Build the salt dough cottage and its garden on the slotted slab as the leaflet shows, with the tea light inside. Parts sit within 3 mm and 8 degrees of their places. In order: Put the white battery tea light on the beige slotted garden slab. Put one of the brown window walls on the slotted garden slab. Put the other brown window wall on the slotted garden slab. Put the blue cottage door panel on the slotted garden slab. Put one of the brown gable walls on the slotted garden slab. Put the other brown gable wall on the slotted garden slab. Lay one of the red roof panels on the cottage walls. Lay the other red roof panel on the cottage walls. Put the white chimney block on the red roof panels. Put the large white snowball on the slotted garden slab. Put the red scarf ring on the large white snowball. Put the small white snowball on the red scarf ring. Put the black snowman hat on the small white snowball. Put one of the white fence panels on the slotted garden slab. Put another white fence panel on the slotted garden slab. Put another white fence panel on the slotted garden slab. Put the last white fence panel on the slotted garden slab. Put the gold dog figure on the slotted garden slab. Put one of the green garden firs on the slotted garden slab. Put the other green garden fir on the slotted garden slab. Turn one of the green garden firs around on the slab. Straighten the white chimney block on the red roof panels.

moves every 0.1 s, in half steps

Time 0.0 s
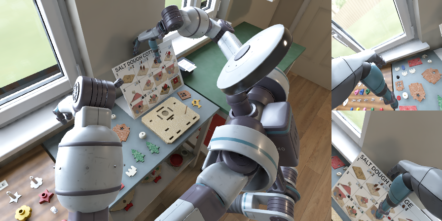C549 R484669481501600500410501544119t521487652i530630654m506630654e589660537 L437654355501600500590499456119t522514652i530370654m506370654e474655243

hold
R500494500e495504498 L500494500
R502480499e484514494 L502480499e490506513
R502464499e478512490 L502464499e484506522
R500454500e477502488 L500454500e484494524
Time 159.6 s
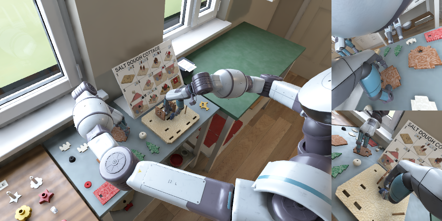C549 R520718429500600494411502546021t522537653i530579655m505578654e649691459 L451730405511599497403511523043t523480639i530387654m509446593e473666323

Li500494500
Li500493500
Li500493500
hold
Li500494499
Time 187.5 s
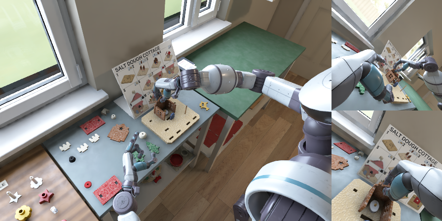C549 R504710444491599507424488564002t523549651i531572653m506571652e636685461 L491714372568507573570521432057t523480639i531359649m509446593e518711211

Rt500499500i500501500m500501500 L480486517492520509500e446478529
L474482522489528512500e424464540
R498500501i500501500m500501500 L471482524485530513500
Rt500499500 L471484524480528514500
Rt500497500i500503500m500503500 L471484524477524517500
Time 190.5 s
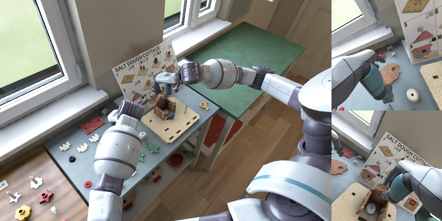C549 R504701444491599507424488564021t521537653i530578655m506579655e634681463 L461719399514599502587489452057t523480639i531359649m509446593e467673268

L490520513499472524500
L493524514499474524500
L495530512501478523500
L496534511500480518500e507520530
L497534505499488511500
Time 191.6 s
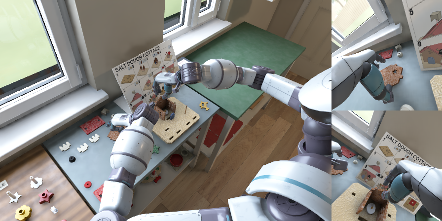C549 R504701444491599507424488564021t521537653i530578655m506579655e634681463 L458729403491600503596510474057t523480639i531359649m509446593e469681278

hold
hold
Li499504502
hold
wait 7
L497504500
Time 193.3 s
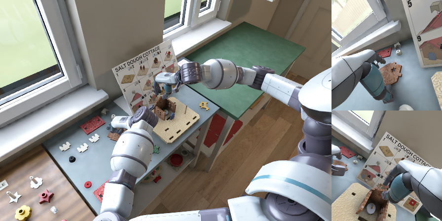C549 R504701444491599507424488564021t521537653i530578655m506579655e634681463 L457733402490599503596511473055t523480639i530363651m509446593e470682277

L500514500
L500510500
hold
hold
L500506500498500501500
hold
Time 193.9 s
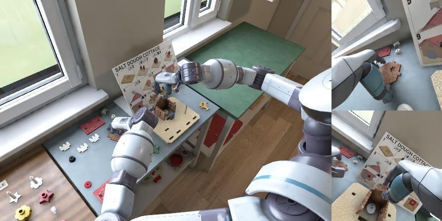C549 R504701444491599507424488564021t521537653i530578655m506579655e634681463 L457735403490599504596510473055t523480638i530363651m509446593e471683277

L498504501
L496500501499500498500t500500501
L493496501499500496500
L494496502499500496500e496490501
L498496501
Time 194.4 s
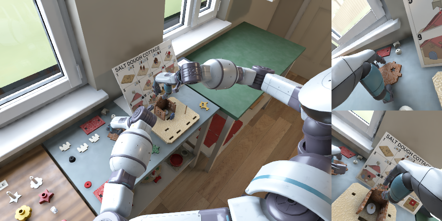C549 R504702444491599507424488564021t521537653i530578655m506579655e634681463 L456735403492600502596508472055t523480639i530363651m509446593e470682278

hold
hold
Li499509504
R500500500 Li500505502
Li500510504
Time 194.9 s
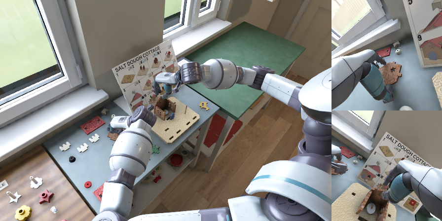C549 R504701444491599507424488564021t521537653i530578655m506579655e634680463 L456734403492600502596508472052t523480639i530369653m509446593e470682278

Li501510503
Li500510503
Li501511503
Li501511503
hold
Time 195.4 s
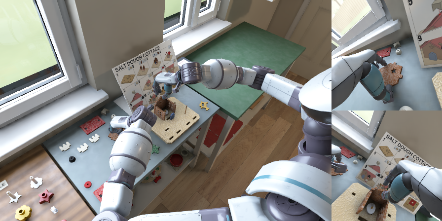C549 R504701444491599507424488564021t521537653i530578655m506579655e634680463 L456734403492600502596508472049t523480640i531375655m509446593e470682278

Li500509502
hold
hold
L499502498
L499498498
L500496500
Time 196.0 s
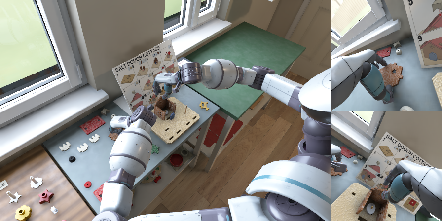C549 R504701444491599507424488564021t521537653i530578655m506579655e634680463 L456734403492600502596508472049t523481640i532377656m509446593e470682278

L500492500
L500488500
L500486500
L500484500
L498480501
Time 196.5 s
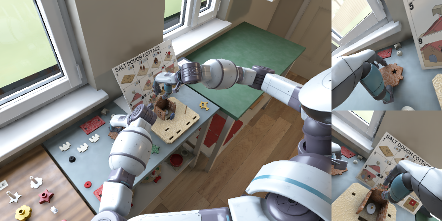C549 R504701444491599507424488564021t521537653i530578655m506579655e634680463 L456731403492600502596508472049t523482640i532378656m509446593e470681278

L498474501
L500472500
L500482500
L500492500
hold
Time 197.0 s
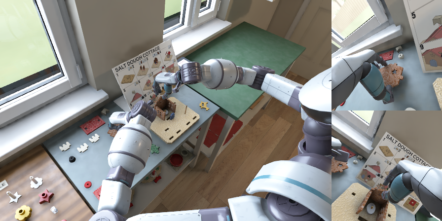C549 R504701444491599507424488564021t521537653i530578655m506579655e634680463 L456726403492600502596508472049t523482640i532378656m509446593e469679278

hold
hold
R499498496500494500500 L503498497506500498500
R494494490500486500500 L509496495512498495500e499498477
R490490482498476501500 L514492491521498490500
R488488476498468501500 L518488490530498486500
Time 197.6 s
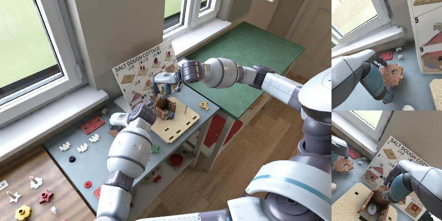C549 R502700441490599505417488555021t521537653i530578655m506579655e635680463 L458725402497599513596506474049t523481640i532378656m509446593e469679274

R487488475498462501500e512484508 L522488486534496484500
R485486473498460501500 L524490488537496485500
R485484473498460501500 L524490488537496485500
R484486472497460503500 L524492488536498483500
R484486472497460503500 L524490488536498483500
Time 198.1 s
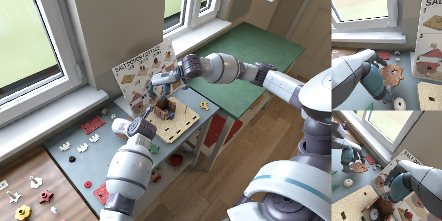C549 R498697434487599501403488522021t521537653i530578655m506579655e636676465 L465722400510590543598500478049t523481640i532378656m509446593e472683257

R485488473498462501500 L522490489536498483500e517504436
R485486473498462501500 L522492489536496483500e517502439
R484486472497460503500 L525492489537496485500
R482486473497460503500 L524494488535496486500
R482486473497460500500 L525492489534498484500
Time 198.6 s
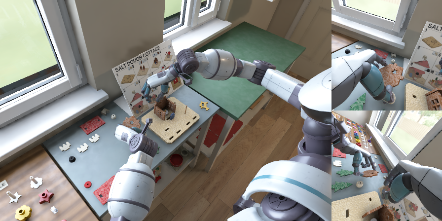C549 R494693426487599495402486488021t521537653i530578655m506579655e633674465 L471719399519570569598493481049t523481640i532378656m509446593e477685242

R484486474497460500500e473486499 L524492491536498483500
R482486473498462501500e469488497 L524494491537498485500
R484486472498462501500e466492494 L525496489537496485500
R484488472497460500500 L526496491536496483500
R482486473498460501500 L526494494536498483500
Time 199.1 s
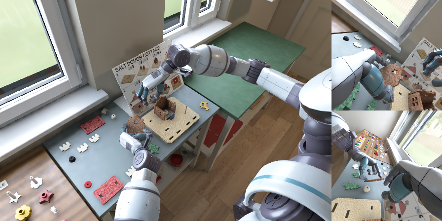C549 R491690419489599490411486457021t521537653i530578655m506579655e624672464 L477716397524545586597485480049t523481640i532378656m509446593e486690230

R482488473498462501500 L526496494537498485500e548550470
R484488472498462501500 L526496494535496486500
R485488473499460498500 L525496492532496486500
R484486472499460498500 L520496496527498488500
R481486471498460501500 L513498497519498492500e555554493
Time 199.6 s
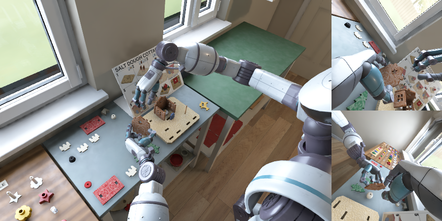C549 R486686411493599485434484427021t521537653i530578655m506579655e611671460 L484714396526514595595479477049t523481640i532378656m509446593e499704224

R481488471498462501500 Le534534497
R482490473500462500500 L502500499
R485492473500464500500 L500500500502500499500
R485496473500466500500
R488508476499472498500
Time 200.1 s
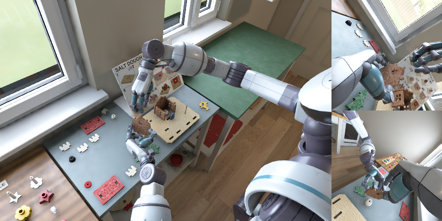C549 R482684404497598482461483409021t521537653i530578655m506579655e597669453 L484713396526511596595478477049t523481640i532377656m509446593e504709224

R490520479499478498500e466498481
R494530487500488500500
R496526493
R500518497
hold
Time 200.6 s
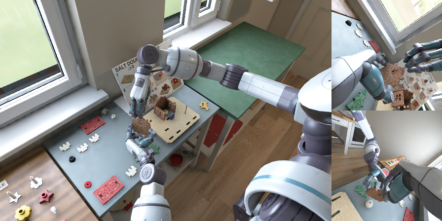C549 R481690402499598482468482407021t521537653i530578655m506579655e592671451 L484713396526511596595478477049t523481640i532377656m509446593e504709224

hold
hold
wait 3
R503506500497500500500
R504512502
R504522502496500501500
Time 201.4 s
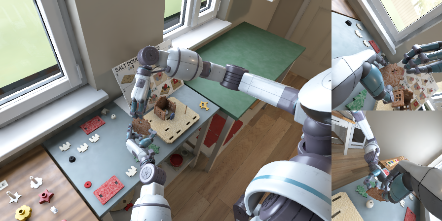C549 R482692402499598481468481407021t521537653i530578655m506579655e593672451 L484713396526511596595478477049t523481640i532377656m509446593e504709224

R502528499
R500534494497500500500
R499530493
R500524494
R500514497
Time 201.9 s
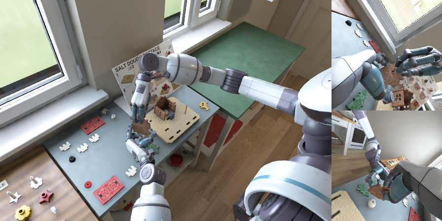C549 R482699400498598479468479408021t521537653i530578655m506579655e594677449 L484713396526511596595478477049t523481640i532377656m509446593e504709224

hold
R500502500
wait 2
Rt503518496i500486495m500487494
Rt504523493
Rt504522493i500487495m500487494
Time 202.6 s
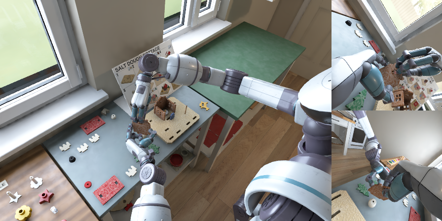C549 R482699400498598479468479408003t523546652i530570652m506571651e595677449 L484713396526511596595478477049t523481640i532378656m509446593e504709224

Rt504523490i500487494m501488493
Rt504526488
hold
hold
Ri500487495
hold
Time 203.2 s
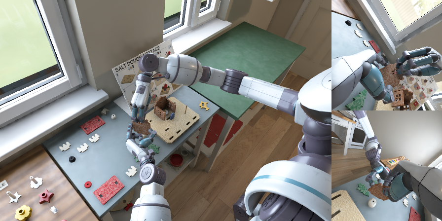C549 R482699400498598479468479407002t524548651i532570652m507570650e594677449 L484713396526511596595478477049t523482640i532378656m509446593e504709224

hold
Lt500499500i501490497
hold
Li502490497
Lt500501500i501492497
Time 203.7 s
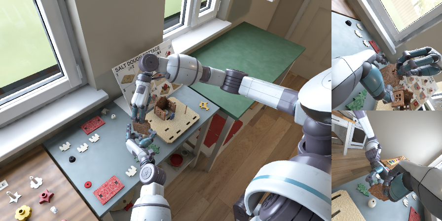C549 R482699400498598479468479407002t524548651i532570652m507570650e594677449 L484713396526511596595478477054t523481640i534368653m509446593e504709224

hold
Li500497499
hold
Lt500499500
hold
Li499501500
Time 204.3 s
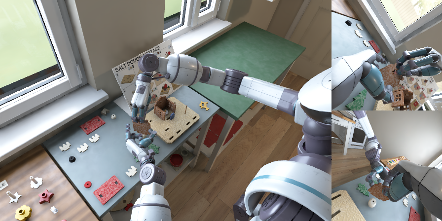C549 R482699400498598479468479407002t524548651i532570652m507570650e595677449 L484713396526511596595478477056t523481640i534364651m509446593e504709224

hold
Li500502501
Rt499505499i497505502m499507504 Li500504502
Rt498508498i497499500m499504503 L502500499
Rt500518494i497491497m499499501 L502498496i500499500
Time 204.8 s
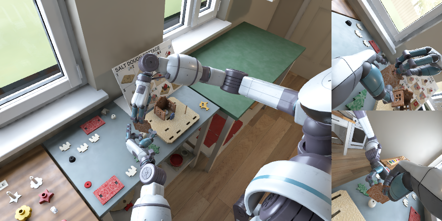C549 R482699400498598479468479407004t523549651i530574654m506575653e595677449 L484713396526511596595478477053t523481640i533369653m509446593e504709224

Rt501519493i499485494m500493497 L498496479i500494498
R500500500t502519493i500485494m501491496 L491494461i499493497e510482463
L487494451i498495498e520480452
Ri500486495 L488494452i498497499e517478455
R507496505501494502500 L493496470e510484471
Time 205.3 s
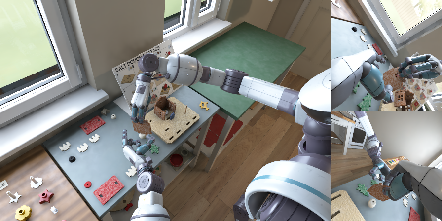C549 R482699400498598479468479408002t523550651i530572653m507573653e595677449 L482712387526511596595478477057t523481640i532362650m509446593e507705215

R516496510504488502500 Le504494489
R528488521507478505500
R538486526506470508500
R544482528506466508500e509478516
R546482529509464508500
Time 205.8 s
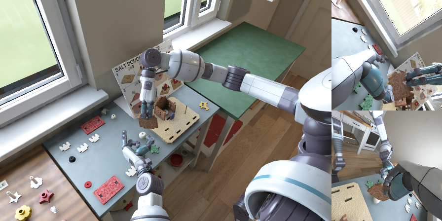C549 R491696406497599484492483402002t523550651i530572653m507573653e597674451 L482712385526511596595478477057t523481640i531361650m509446593e507704214

R546480529509464508500
R544482531508464506500
R546482529508464506500
R547482531509462508500e514474517
R547482531511462507500e519460523
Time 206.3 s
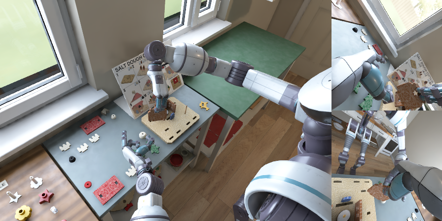C549 R502692415493599490525492403002t523550651i530572653m507573653e600669455 L481712385526511596595478477057t523481640i531361650m509446593e507704214

R547482531511464507500e520448527
R546482529508464506500e523444528
R547482531508464506500e529442528
R547482531509464508500i499487495m500492496e530440527
R546484529509464508500e532440525
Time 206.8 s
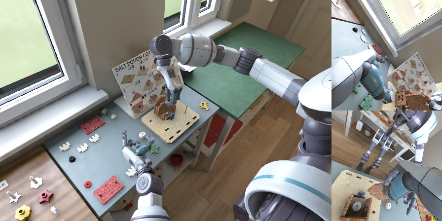C549 R514688423487599495554502416002t523550651i530572653m507573652e607655463 L481712385526511596595478477057t523481640i531361650m509446593e507704214

R544486531508464506500e532442523
R542490528508468506500e530446520
R532504523507474505500e526454515
R524518516505480503500e523462512
R512526508e514476507
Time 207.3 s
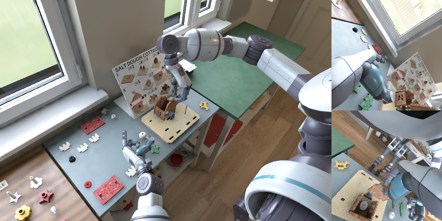C549 R523689429483599497572510432002t523550652i530572653m506573652e615643467 L482712385526511596595478477057t523481640i531361650m509446593e507704214

R505524503e508486504
R500514500e504492502
hold
hold
hold
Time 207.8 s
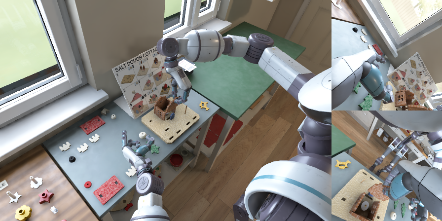C549 R523691429484599497572510432002t523550652i530572653m506573652e616641468 L482712385526511596595478477057t523481640i531361650m509446593e507704214

R502500499
hold
R500500500
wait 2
Rt501518493m500491496
R500502500
R498508504496496495500e489496496
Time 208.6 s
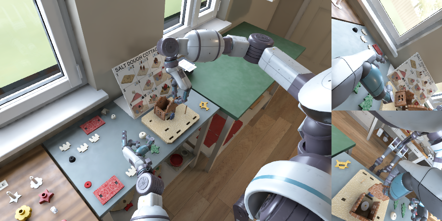C549 R523691429484599497572510432002t523549652i530572653m506572652e616641468 L481712385526511596595478477057t523481640i531361650m509446593e507704214

R495516507495494491500e482492494
R494520505496496493500e479488494
R497518503499500496500e493488498
R495510504e493490498
R495508507 L502500499
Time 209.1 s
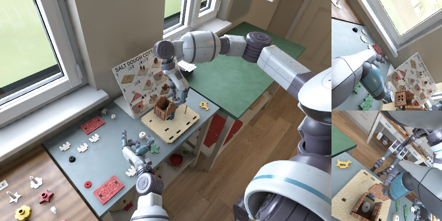C549 R522695430489599494574504433002t523549652i530572653m506572652e613639467 L481712385526511596595478477057t523481640i531361650m509446593e507704214

R495510504
R498514504
R502522506498500504500
R506528508494498508500
R509530511491498508500
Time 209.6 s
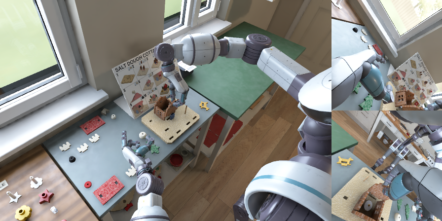C549 R522700431486599492575505434002t523549652i530572653m506572652e614642467 L481712385526511596595478477057t523481640i531361650m509446593e507704214

R508532509491498508500
R504528507
R500522503e506508500
R498518501e500502500
R498516501e500502500
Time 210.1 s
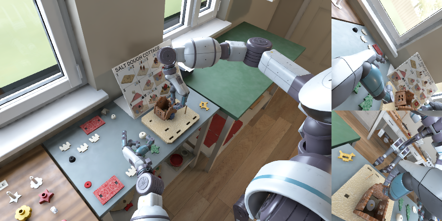C549 R523706432483598488575505434002t523549652i530572653m506572652e617646468 L481712385526511596595478477057t523481640i531361650m509446593e507704214

R500510500
hold
hold
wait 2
R500502500
R500504500
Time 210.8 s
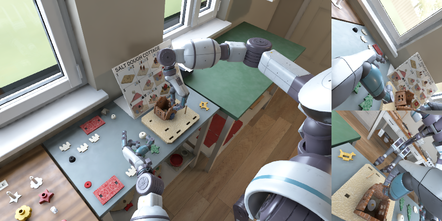C549 R522708432483598488575505434002t523549652i530572653m506572652e617646468 L481712385526511596595478477057t523481640i531361650m509446593e507704214

hold
hold
hold
R500500500501500502500
R500500497503500503500
hold
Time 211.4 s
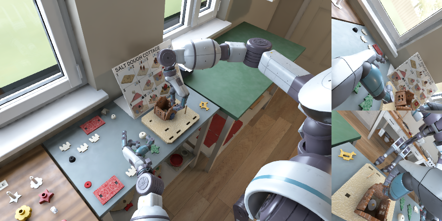C549 R522709432482598489575506434002t523549652i530572653m506572652e617646468 L481712385526511596595478477057t523481640i531361650m509446593e507704214

R502500496
R503500497
R503502497
Rt500518493i500488496m500491495
R504500499
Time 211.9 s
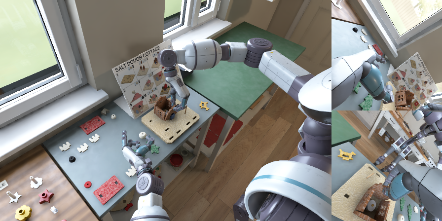C549 R523709432482598489575507434002t523549652i530572653m506572652e618647468 L482712385526511596595478477057t523481640i531361650m509446593e507704214

R504498502
R505500503
R501502504499500498500
R498504507496500495500
R490506506495500491500
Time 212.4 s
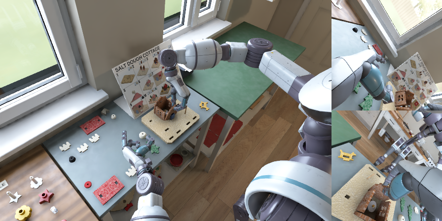C549 R524709432483598488575505434002t523549652i530572653m505571652e618647468 L482712385526511596595478477057t523481640i531361650m509446593e507704214

R484508506494500487500
R477512501497500481500
R476512499502500480500
R483510499502500487500
hold
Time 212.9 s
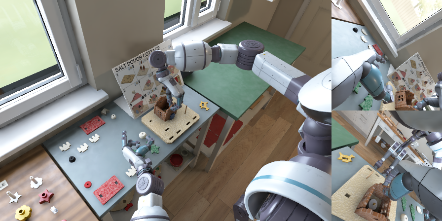C549 R519710433496599487575494434002t523549652i530572653m505571652e607648464 L481712385526511596595478477057t523481640i531361650m509446593e507704214

hold
R502508499502500499500
hold
hold
hold
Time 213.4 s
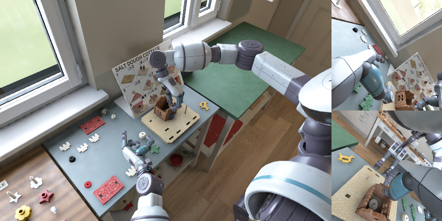C549 R519710433497599487575494434002t522549652i530572653m505571652e606647464 L482712385526511596595478477057t523481640i531361650m509446593e507704214

hold
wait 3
R500504500t500514495i500491497m501493497 L496500493495502504500t501498498i491510503
R500500500t500505498i500496499m500497499 L490502482489504509500t501496495i490514504
Rt500499500i500501500m500501500 L483502470482508515500i492515504
L478504461476510521500i498512502
